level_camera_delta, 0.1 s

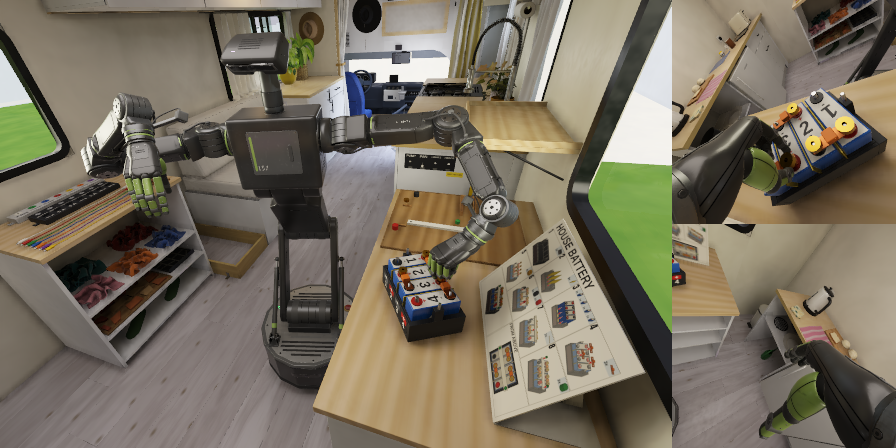R -446 344 658, -1 100 0, 32 0 -95, 96, tips 15 -12 123, 21 106 124, 4 106 125, -13 107 122, -28 104 102. L 247 590 601, 0 100 1, 99 0 15, 8, tips 11 -30 124, 19 -63 126, 6 -45 68, -10 -41 62, -22 -40 56. Base. Camera 726, -4 56 83, 100 7 0

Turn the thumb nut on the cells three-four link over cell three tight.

R500500500500500500500t500500500 L500500500500500500492t499483497i503516496m500500499l500500500 B500500500
